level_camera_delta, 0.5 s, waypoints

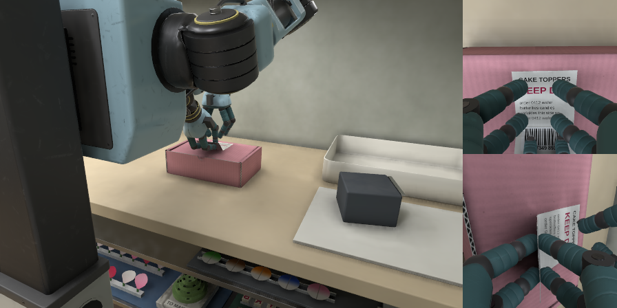R -65 273 883, 28 76 58, 33 -64 69, 0, tips 19 -7 130, 19 5 131, -19 6 131, -19 -6 131. L -42 255 949, 2 100 2, 90 -1 -43, 21, tips 19 19 131, 19 -19 131, -19 -19 131, -19 19 131. Base. Camera 1223, 0 33 95, 100 -1 0

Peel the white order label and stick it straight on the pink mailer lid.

R500500500500500500500t500507497i500484492m500482490r500516492 L504537495501500500501t500500500i500500500m500500500r500500500 B500500500
